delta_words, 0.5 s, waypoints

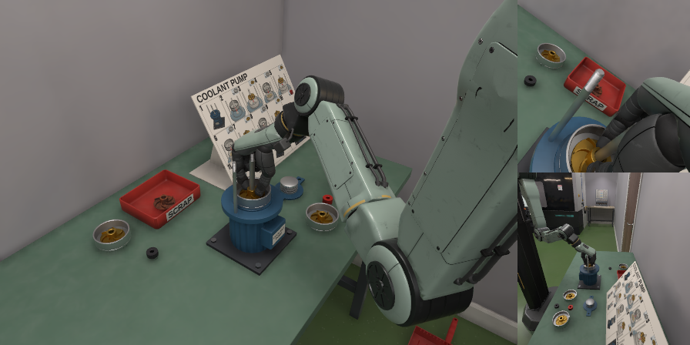R -8 512 671, -2 100 -4, -82 1 58, 6, tips 20 40 149, 21 74 149, 8 54 75, -14 52 67. Camera 678, 1 58 82, 100 -1 0

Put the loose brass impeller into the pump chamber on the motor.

R left 1 away 1 tipaway 0 open 1t500499500i500501500m500500500r500500500
